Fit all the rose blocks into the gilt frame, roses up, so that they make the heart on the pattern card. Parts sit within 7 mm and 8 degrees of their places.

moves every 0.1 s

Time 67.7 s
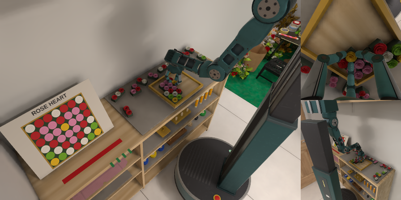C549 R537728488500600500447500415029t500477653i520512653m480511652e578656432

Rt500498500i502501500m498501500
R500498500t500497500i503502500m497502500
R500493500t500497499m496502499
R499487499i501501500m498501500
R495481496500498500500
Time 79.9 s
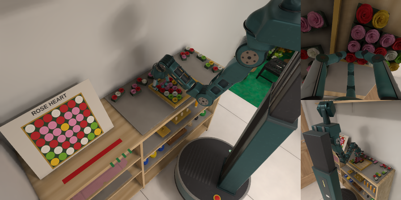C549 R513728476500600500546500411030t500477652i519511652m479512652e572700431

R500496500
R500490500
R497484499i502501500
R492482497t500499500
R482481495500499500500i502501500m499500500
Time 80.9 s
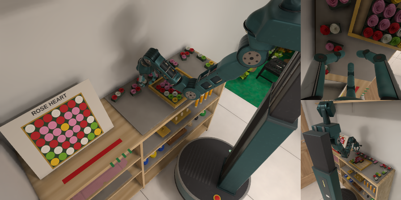C549 R490714470500600500549500413035t500474652i522513652m478513652e551690434

R444487484
R444488484
R444490484
R444491484500501501500
R449493486
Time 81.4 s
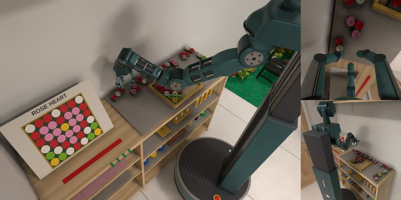C549 R460708461501600499549499413035t500474652i522513652m478513652e530671432

R459494489500501501500
R471496492500501501500
R483498496
R492499498
hold
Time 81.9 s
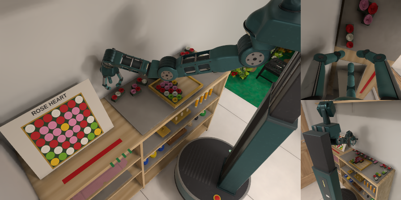C549 R447706457500600499548499412035t500474652i522513652m478513652e520654430

hold
hold
hold
R500505500e500505500
R500513500e500514500
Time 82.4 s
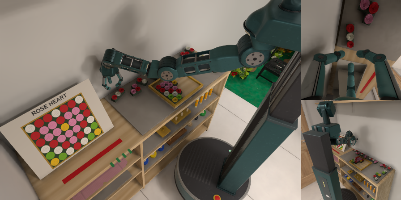C549 R446707457500600499548500412035t500474652i522513652m478513652e520655430

R500521500e500521500
R500526500e500524500
R500526500e500523500
R500523500e500522500
R500516500e500520500
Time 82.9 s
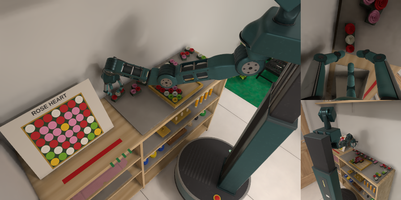C549 R447718457500600499548500412035t500474652i522513652m478513652e520667430

R500507500
hold
hold
R501501500
hold
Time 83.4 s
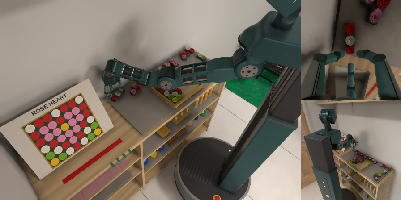C549 R447721457500600499548500412035t500474652i522513652m478513652e520669430

hold
hold
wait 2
R499509501
R499518502501501500500
R499522502
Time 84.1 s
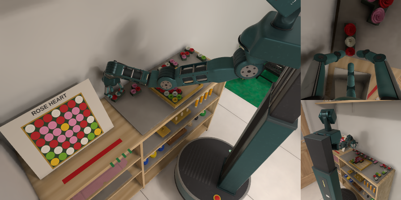C549 R446725458500600500548500412035t500474652i522513652m478513652e520669430

R499520501
R500515500
R500509500
R500504500
hold
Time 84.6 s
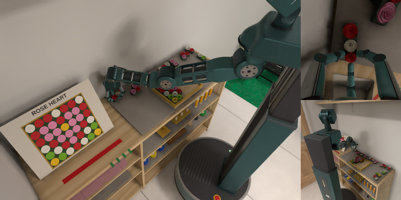C549 R446732458500600500547500412035t500474652i522513652m478513652e519668430

hold
Rt500501500i498499500m502499500
Rt500504500i496498500m504498500
hold
Rt500504500i496498500m504498500
Rt500499500i500500501m502499500
Rt500505498i493496497m507496497
Rt500511495i485491492m515492492
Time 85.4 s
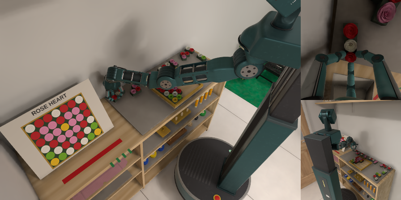C549 R446732458500600500547500412029t500476652i520511653m481511653e519668430

hold
hold
R500501500m513493494
hold
R500499500
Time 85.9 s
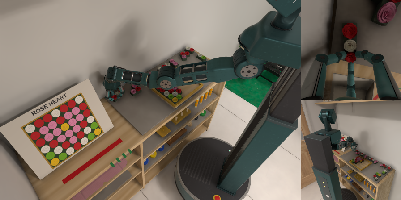C549 R446732458500600500547500412027t500478651i519511652m482510652e519668430

R500496500
hold
hold
hold
R500499500
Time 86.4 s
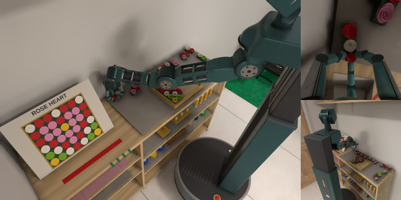C549 R446731458500600500547500412027t500478651i519511652m482510652e519669430

R500497500
R500492500e500493500
R500486500e500486500
R500480500e500481500
R501476500e501481500
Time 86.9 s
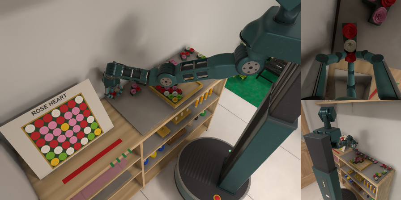C549 R446724458500600500547500412027t500478651i519511652m482510652e519664430

R501473500e501480500
R500474500e500478500
R500478500e500478500
R500481500e500479500
R500480500e500479500
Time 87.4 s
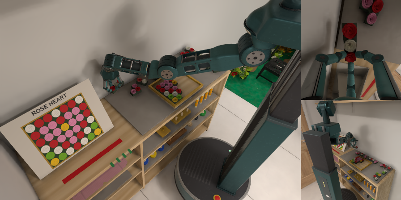C549 R446712458500600500547500412027t500478651i519511652m482510652e520653430

R500480500e500479500
R500479500i486491492m512493494e500479500
R500480500e500479500
R500479500e500480500
R500480500i486490492e500481500
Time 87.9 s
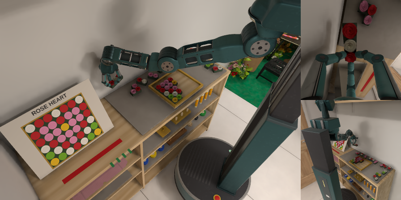C549 R446701458500600500547500412027t500478651i519511652m482510652e520642430

R500481500i486490492e500481500
R501482500i486490492e500481500
R500479500i486490492e500479500
R500479500i486490492e500479500
R500480500t500509497i486490492e500480500
